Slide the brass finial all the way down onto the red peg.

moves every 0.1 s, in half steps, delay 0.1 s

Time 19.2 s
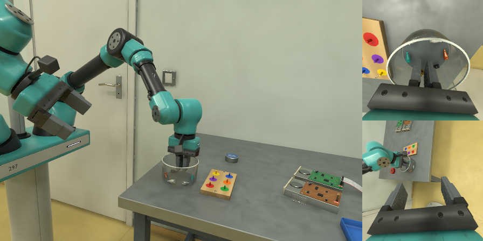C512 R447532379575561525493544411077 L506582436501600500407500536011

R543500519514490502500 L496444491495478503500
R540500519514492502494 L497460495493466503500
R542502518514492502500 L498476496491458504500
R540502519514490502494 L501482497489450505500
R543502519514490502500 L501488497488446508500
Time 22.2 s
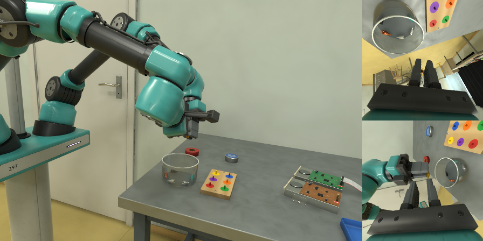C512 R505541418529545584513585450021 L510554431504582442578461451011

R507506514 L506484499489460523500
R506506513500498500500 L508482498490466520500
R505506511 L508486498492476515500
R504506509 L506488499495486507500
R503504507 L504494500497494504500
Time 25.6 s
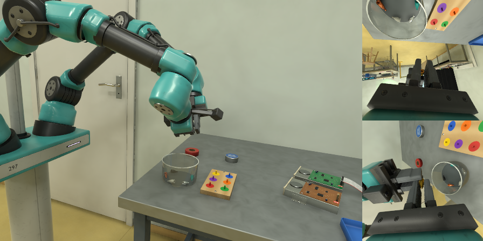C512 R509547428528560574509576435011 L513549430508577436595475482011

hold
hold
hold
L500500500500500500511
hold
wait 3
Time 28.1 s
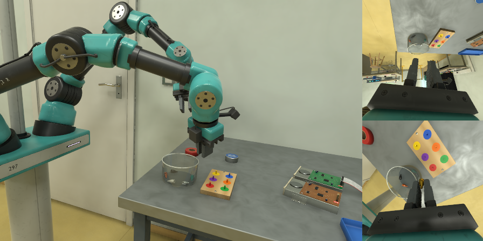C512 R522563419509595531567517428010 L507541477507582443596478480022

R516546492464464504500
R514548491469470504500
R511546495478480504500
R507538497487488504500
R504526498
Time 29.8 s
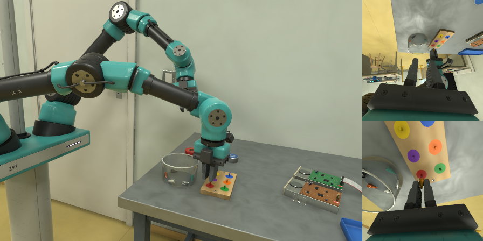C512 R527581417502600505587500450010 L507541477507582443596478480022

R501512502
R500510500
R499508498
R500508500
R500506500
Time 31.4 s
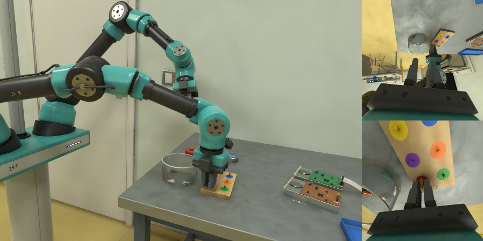C512 R527587418503600506587500450010 L507541477507582443596478480022

hold
hold
R500510500500500500514
hold
hold
hold
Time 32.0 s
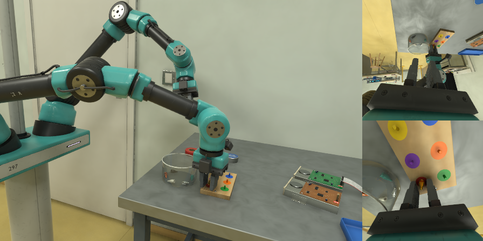C512 R527588418503600507587501451024 L507541477507582443596478480022

R500498500
hold
hold
hold
R500496500
R500488500
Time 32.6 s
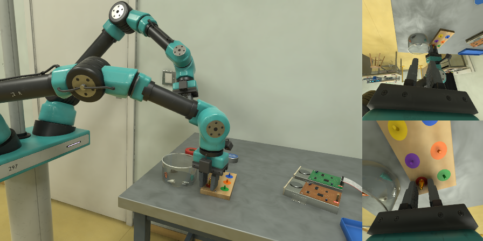C512 R527588418503600506587500451024 L507541477507582443596478480022

R500474500
R499460498501500497500
R496444497505498496500
R493432495509496491500
R486424489515496486500
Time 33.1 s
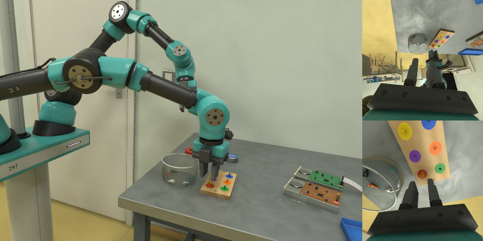C512 R526578418506599509587499451024 L507541477507582443596478480022

R478424482521496483500
R466430472524496482500
R457438465525498479500
R447444459525500477500
R442450453522504476500
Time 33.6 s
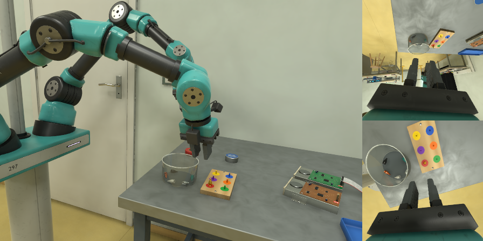C512 R517559411523593529588493453024 L507541477507582443596478480022

R444460452520506477500
R451468457516506481500
R462478467512506488500
R477488480507504492500
R489496490
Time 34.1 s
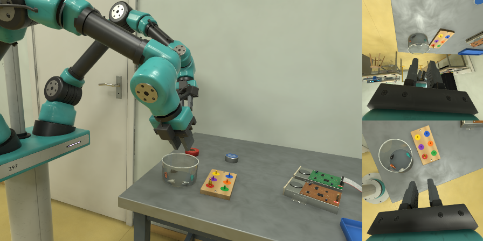C512 R505550400540583540584485447024 L507541477507582443596478480022

hold
hold
R500500500500502500500
hold
hold
hold
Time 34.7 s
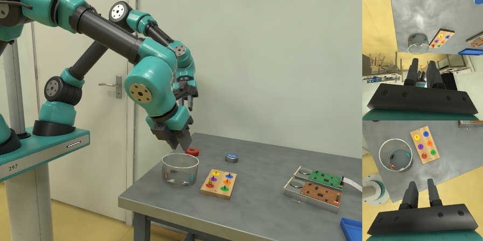C512 R504549399541582540583485446024 L507541477507582443596478480022

hold
hold
hold
hold
hold
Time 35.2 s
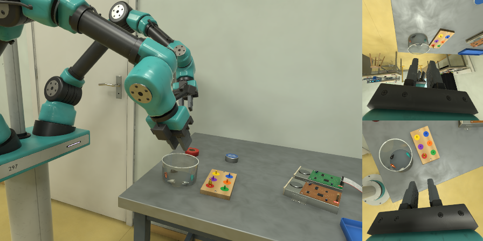C512 R504549399541582540583485446024 L507541477507582443596478480022

hold
hold
hold
hold
hold
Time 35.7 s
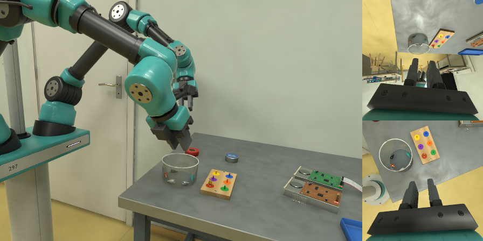C512 R504549399541582540583485446024 L507541477507582443596478480022

done
